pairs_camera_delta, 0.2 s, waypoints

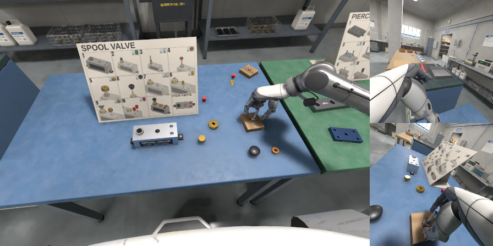R 275 -32 666, -10 68 73, -90 -37 22, 26, tips 14 21 134, 16 80 136, 7 47 80, -11 44 71. L -547 -44 337, -14 -21 97, 98 8 16, 104, tips 9 10 133, 25 -112 135, 6 -113 135, -11 -113 131. Base. Head -6 54. Camera 578, 0 -59 -81

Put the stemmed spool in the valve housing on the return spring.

R: position x=+0 y=+9 z=+12 rotation rx=+0.1 ry=+0.0 rz=+0.0 grip=-6 thumb thumb_x=+1 thumb_y=+4 thumb_z=+0 index index_x=+0 index_y=-6 index_z=+0 middle middle_x=+0 middle_y=+0 middle_z=+0 ring ring_x=+0 ring_y=+0 ring_z=-1 | L: position x=+0 y=+0 z=+0 | base forward=+0 left=+0 turn_left=+0.0 | head pan=+0.2 tilt=+0.0
